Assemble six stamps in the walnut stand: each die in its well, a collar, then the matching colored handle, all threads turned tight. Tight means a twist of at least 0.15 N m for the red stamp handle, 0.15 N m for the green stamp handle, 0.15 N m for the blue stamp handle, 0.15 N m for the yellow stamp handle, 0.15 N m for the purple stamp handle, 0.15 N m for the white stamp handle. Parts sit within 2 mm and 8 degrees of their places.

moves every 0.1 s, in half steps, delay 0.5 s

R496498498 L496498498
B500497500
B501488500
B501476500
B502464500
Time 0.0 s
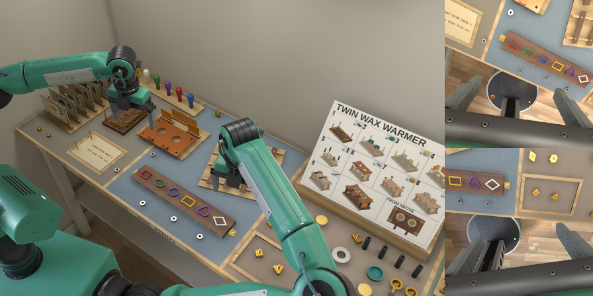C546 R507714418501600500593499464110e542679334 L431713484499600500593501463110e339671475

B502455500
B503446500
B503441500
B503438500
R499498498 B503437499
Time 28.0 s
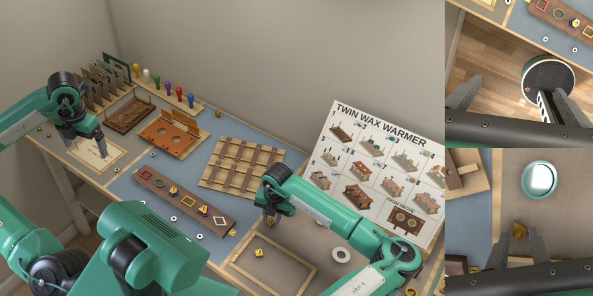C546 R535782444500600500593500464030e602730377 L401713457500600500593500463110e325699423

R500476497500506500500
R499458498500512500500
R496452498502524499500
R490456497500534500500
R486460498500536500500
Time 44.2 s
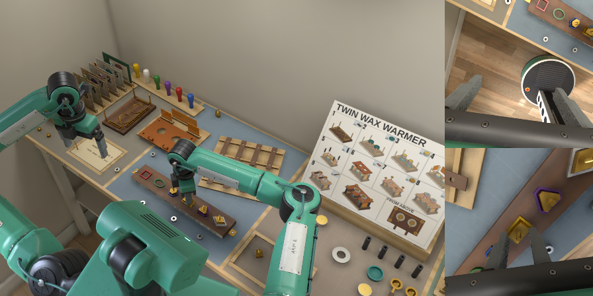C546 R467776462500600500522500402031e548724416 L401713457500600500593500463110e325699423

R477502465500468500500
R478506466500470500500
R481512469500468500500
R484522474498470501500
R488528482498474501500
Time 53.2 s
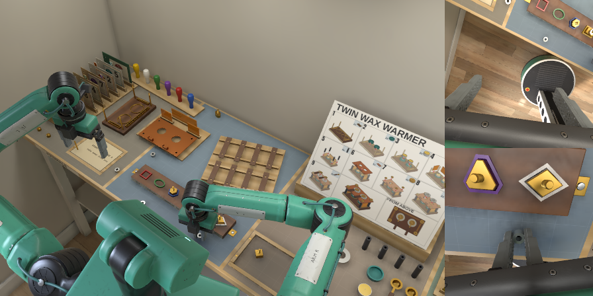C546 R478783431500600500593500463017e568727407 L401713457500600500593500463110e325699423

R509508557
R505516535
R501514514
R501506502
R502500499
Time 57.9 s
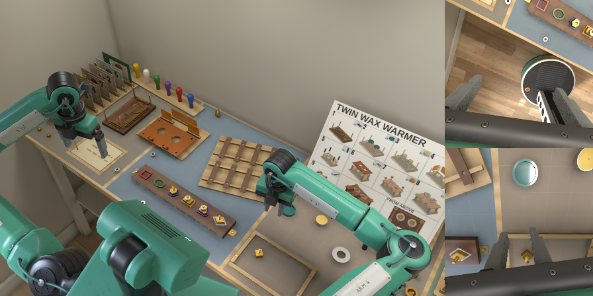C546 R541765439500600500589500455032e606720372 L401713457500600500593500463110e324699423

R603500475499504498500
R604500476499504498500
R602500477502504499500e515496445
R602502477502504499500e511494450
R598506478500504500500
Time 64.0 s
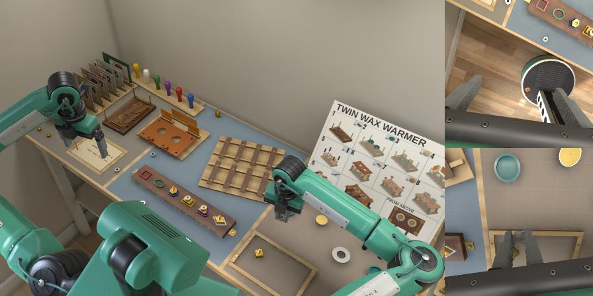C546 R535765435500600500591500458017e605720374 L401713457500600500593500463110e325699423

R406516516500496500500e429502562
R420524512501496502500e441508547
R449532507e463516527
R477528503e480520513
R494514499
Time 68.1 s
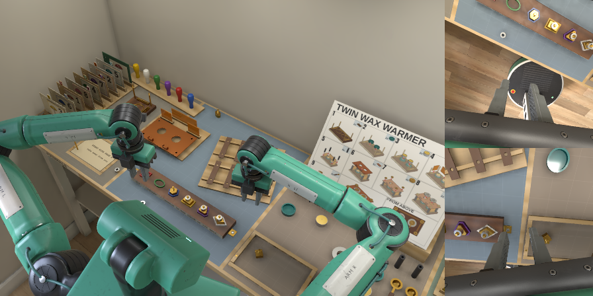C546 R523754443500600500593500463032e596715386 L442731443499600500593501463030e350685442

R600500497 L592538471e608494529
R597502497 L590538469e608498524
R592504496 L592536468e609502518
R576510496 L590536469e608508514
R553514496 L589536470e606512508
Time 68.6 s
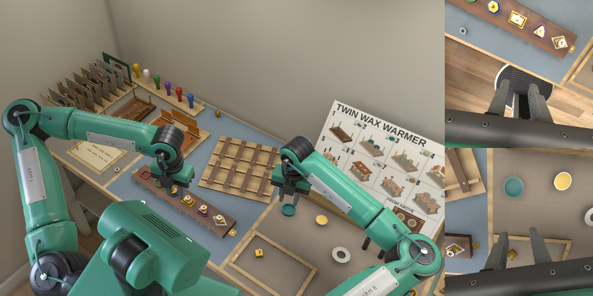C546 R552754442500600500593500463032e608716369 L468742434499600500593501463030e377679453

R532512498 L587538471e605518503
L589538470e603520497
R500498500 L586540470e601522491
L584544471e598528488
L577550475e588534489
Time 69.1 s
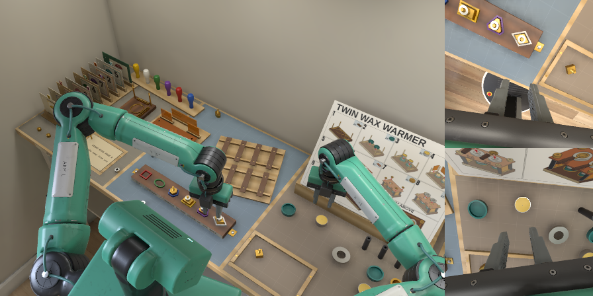C546 R575757441500600500593500463032e613718357 L494753426499600500593501463030e408679457

L567558478e580540488
L549558484e559540491
L527550492e539534494
L510534497
L500514497
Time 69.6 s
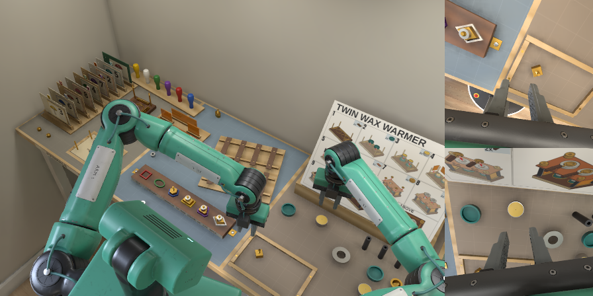C546 R577758441500600500593500463032e613718357 L518766418499600500593501463030e436686454

hold
L497498500
hold
hold
hold
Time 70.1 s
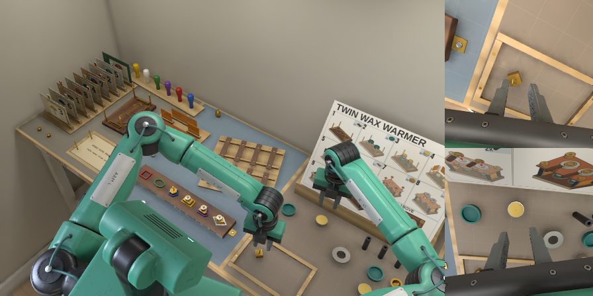C546 R576758441500600500593500463032e613718357 L526777415500600500593500463030e445692452

R494498499 L496498501
R493498501
L496498501
hold
L497498500500498500500
L498500497
L493510495
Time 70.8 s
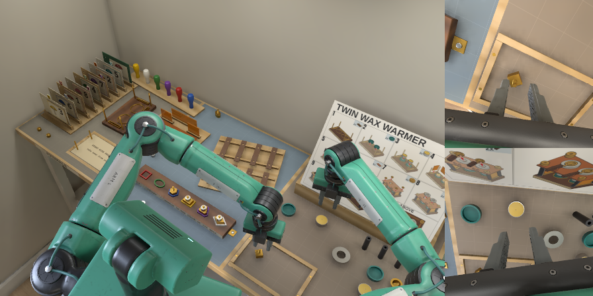C546 R576758442500600500593500463032e613718357 L525777416500600500593500463030e445693453

L487524493
L487528493
L492524496
L497514500
hold
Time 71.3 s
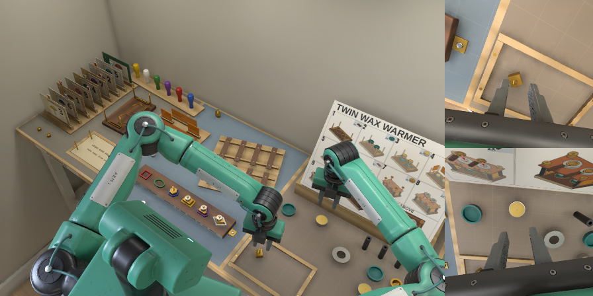C546 R576758442500600500593500463032e613718357 L525778416500600500593500464030e445693453

hold
L499498498500500500470
hold
hold
hold
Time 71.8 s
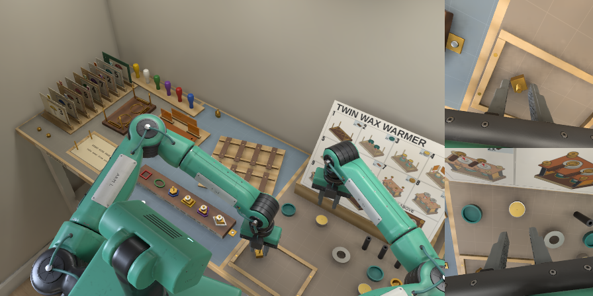C546 R576758442500600500593500463032e613718357 L523784415500600500593500464030e445696454

L496496498
L496474498
L496446501499496498500
L483424511500492500500
L463414524500488500500e448450503
L443424540500484500500
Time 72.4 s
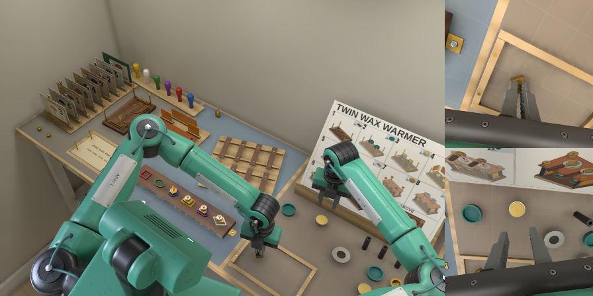C546 R576758442500600500593500463032e613718357 L524784415500600500593500464006e445696453

L427446556500482500500
L417470563500482500500
L413486567500482500500
L411494568500482500500e402500512
L411498568501480502500e403500506
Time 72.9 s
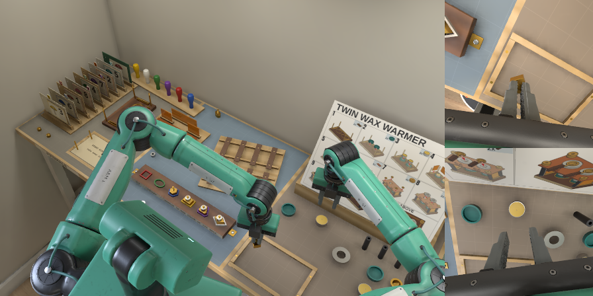C546 R576758442500600500593500463032e613718357 L518766419500600500596500471006e433685455

L411498568501480502500e404506502
L413500567500480500500e406512498
L411498568500480500500e405514494
L411498565500480500500e410518490
L413498567500480500500e416516485
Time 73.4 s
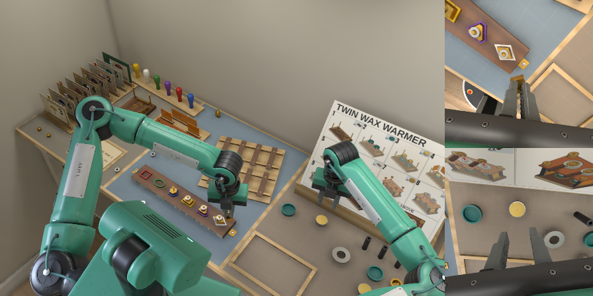C546 R576758442500600500593500463032e613718357 L496761437501600500599499488006e405683459

L413498567501480502500e421514481
L413498567501480502500e425518480
L413498567500480500500e429520478
L413498567500480500500e436520477
L413500567501480502500e444520478
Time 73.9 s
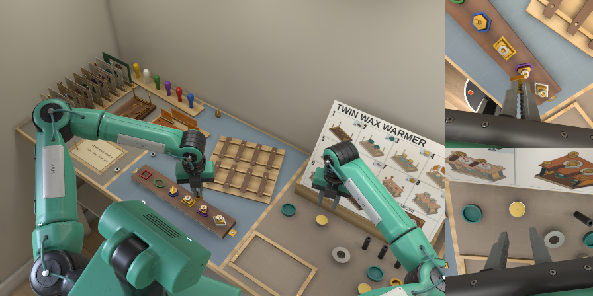C546 R576758442500600500593500463032e613718357 L469761458501600500600499510006e378687456

L416506567501482502500e450520479
L417516563500484500500e457524481
L427534556500484500500e466526486
L439552546501486502500
L461554528501488502500
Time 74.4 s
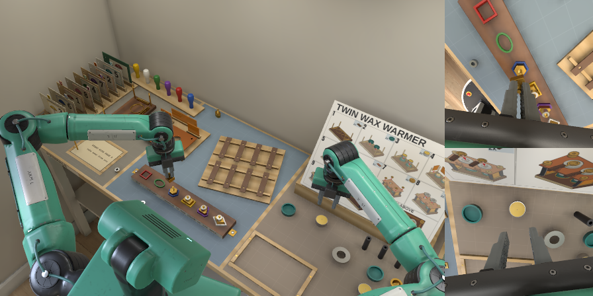C546 R576758442500600500593500463032e613718357 L448761476500600500596500527006e357692450

L486544511503492500500
L497524500
L500506497
hold
hold
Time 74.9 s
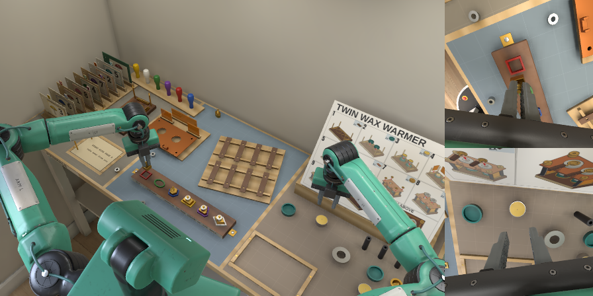C546 R575758442500600500593500463032e613718357 L428771491500600500591500541006e348699446

hold
hold
hold
L502498496
hold
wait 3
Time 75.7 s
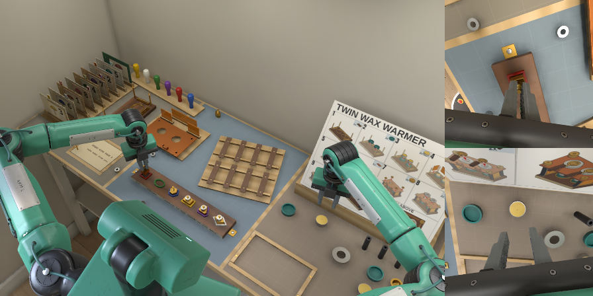C546 R576758442500600500593500463032e613718357 L427776492500600501590500543006e348701446

L499500496
L501502494
L501504494
L499508496
L499510498
L499510498
L499508498
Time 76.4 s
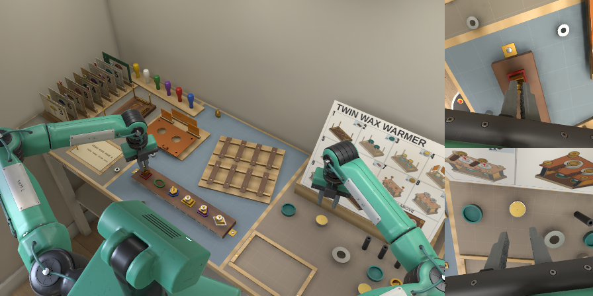C546 R576758442500600500593500463032e613718357 L428776492500600501590500543006e348701446

hold
hold
L502498499500500500524
hold
hold
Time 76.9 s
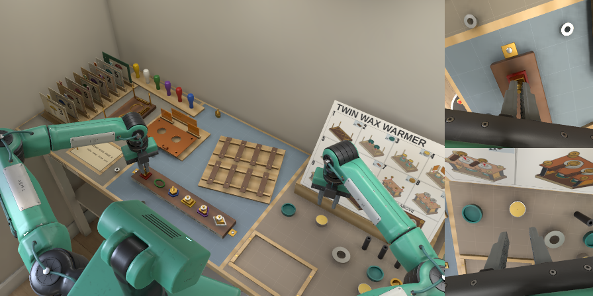C546 R576758442500600500593500463032e613718357 L428779491500600501590500543006e348702447

hold
L499494496500502500500
L498474491500504500500
L501456482500506500500
L502462460500518500500
L502480442500532500500e484492487
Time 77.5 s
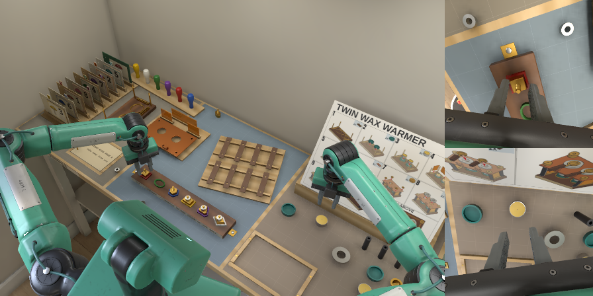C546 R576758442500600500593500463032e613718357 L428779491500600500590500543030e348702447

L500492439500536500500e484494487
L501496440500536500500
L502500442500536500500
L501504443498536501500
L501512443498536501500
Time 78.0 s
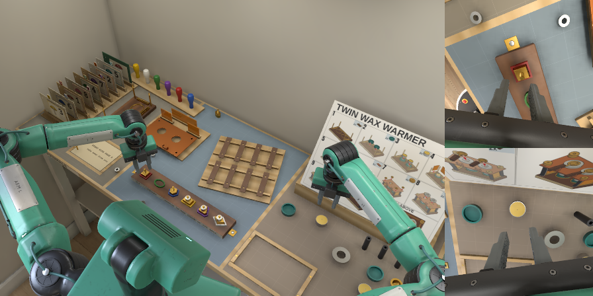C546 R576758442500600500593500463032e613718357 L428772485500600500594500533030e345700444

L502522448500536500500
L501532463500532500500
L500534477498524501500
L501522489500512500500
L500506497
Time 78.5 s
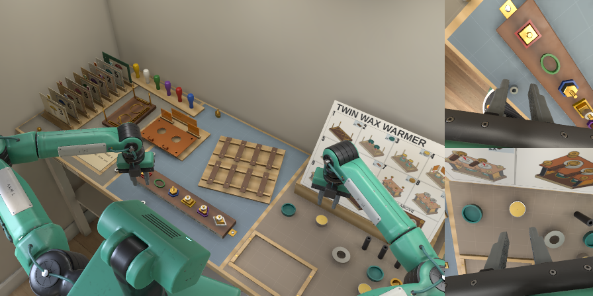C546 R576758442500600500593500463032e613718357 L428773470500600500600500498030e341701441

L499500498500500500500
hold
L499502498e508494504
L499520498
L498538497
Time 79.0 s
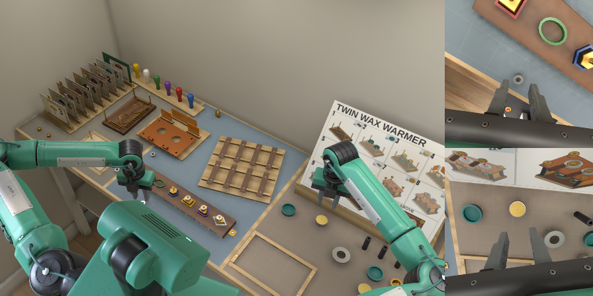C546 R576758442500600500593500463032e613718357 L429780462500600500597500477030e340704441

L498542497
L499532498
L499516498
hold
hold
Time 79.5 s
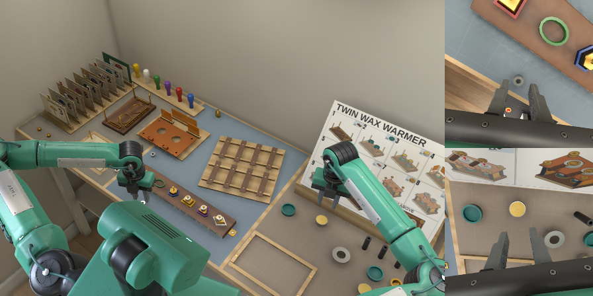C546 R576758442500600500593500463032e613718357 L428783462500600500597500477030e341705442

L499502498500500500470
hold
hold
hold
L502498499
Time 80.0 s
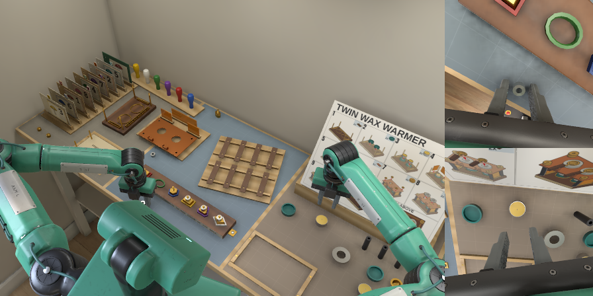C546 R576758442500600500593500463032e613718357 L428789462500600500597500477030e341706442

L502478499
L504450499500502500500
L517426502500506500500e512468503
L536420510500510500500e530460515
L562440520500512500500e555462533
L581468528500512500500e579470547
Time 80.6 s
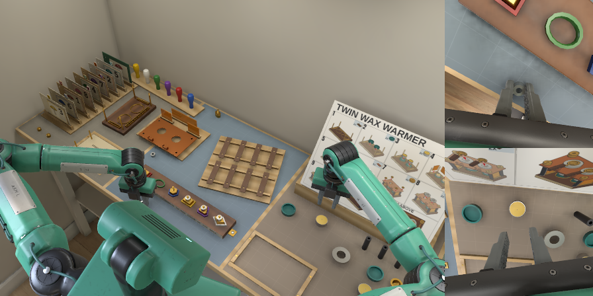C546 R576758442500600500593500463032e613718357 L428788462499600500597500477017e341706442

L585490530500510500500e585480550
L576504524500508500500e576492541
L552512514502506499500e554504529
L529516508e531504516
L512512503500502497500e517504509
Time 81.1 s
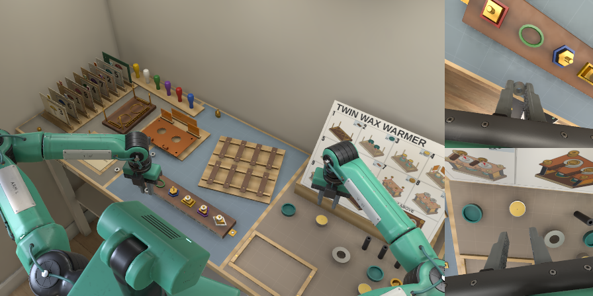C546 R576757442500600500593500463032e613718357 L439772466500600500595500469017e352697448

Le508502504
L499498498500500500500
hold
hold
L497502500
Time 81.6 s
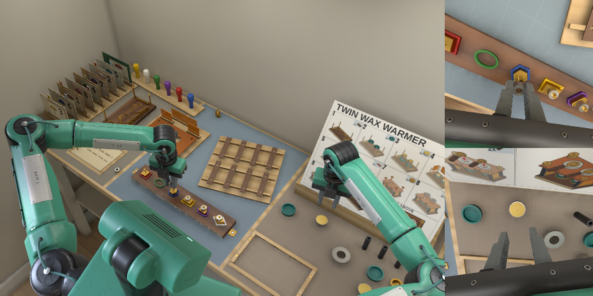C546 R576758442500600500593500463032e613718357 L454774471500600500593500464017e365696455

L496506498
L496508498
L499508498
L500510497
L500510497
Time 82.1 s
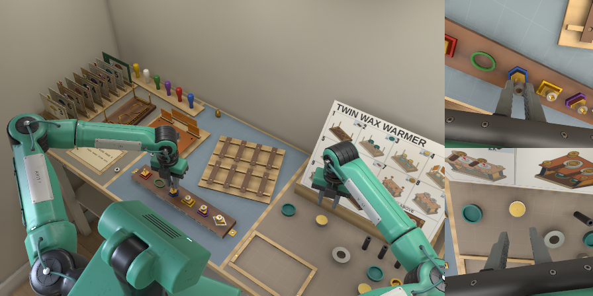C546 R576758442500600500593500463032e613718357 L454774471500600500593500463017e365696455

L499510498
L499510498
L499510498
L499508498
L499506498
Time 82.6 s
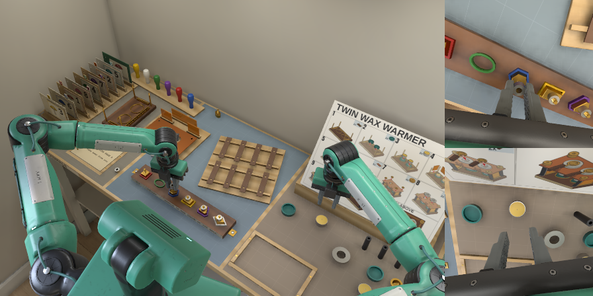C546 R576758442500600500593500463032e613718357 L454777471500600500593500463017e365697455

hold
hold
L499498498500500500515
hold
hold
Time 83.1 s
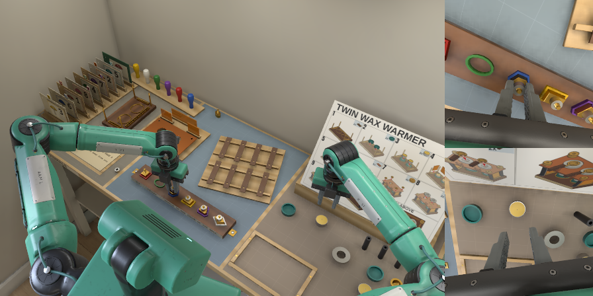C546 R576758442500600500593500463032e613718357 L454780471500600500593500463017e366699456

L499480498
L497454500
L479442509500488500500
L455444521500474500500
L440458530500468500500
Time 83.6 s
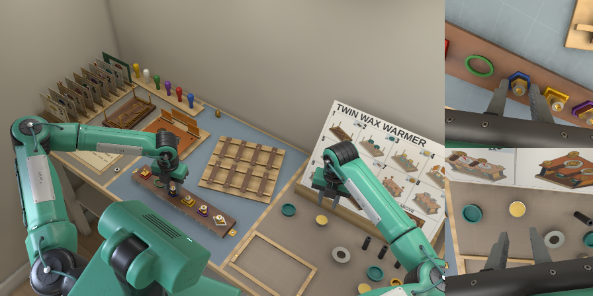C546 R576758442500600500593500463032e613718357 L454780471500600500593500463032e366699456

L434476532500466500500e457498475
L434488532500464500500e460500476
L437492533500464500500
L440496530500466500500
L440498530500466500500
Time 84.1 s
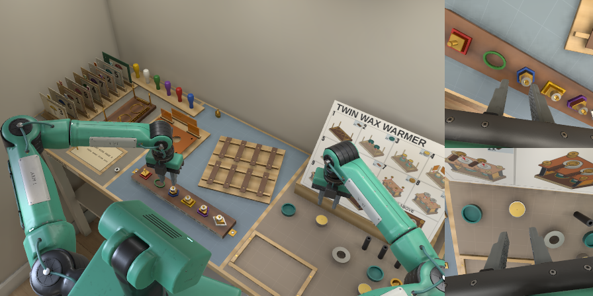C546 R576758442500600500593500463032e613718357 L446768476500600500598500479032e357696451

L441500529501466502500
L440500530501464502500
L441500529500466500500e475506482
L440502530500466500500e479504483
L440508530500466500500
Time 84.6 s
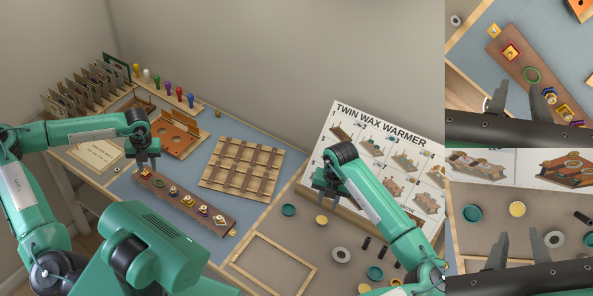C546 R576758442500600500593500463032e613718357 L430766484500600499600500509032e345698444

L440516530500466500500
L441528529501466502500
L449540526501466502500
L464544519500472500500
L481542508500480500500
